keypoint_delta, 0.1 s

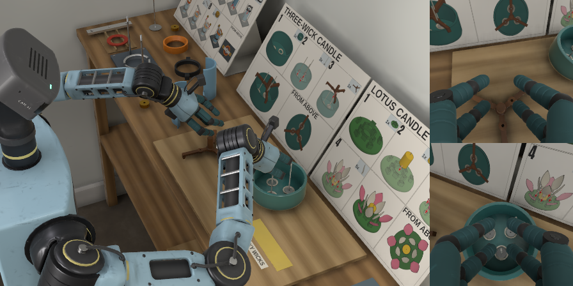R 147 1065 1226, 45 72 53, 76 0 -65, 13, tips 19 -15 131, 19 14 131, -19 14 131, -19 -14 131. L -4 1078 1402, 71 69 16, 22 0 -97, 28, tips 19 22 131, 19 -22 131, -19 -22 131, -19 22 131. Base. Camera 1188, 0 63 77, 100 0 0

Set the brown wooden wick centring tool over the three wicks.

R503478488496500502503500496t500499500i500503500m500503500r500497500 L504530502499504496495504505t500500500i500500500m500500500r500500500 B500500500
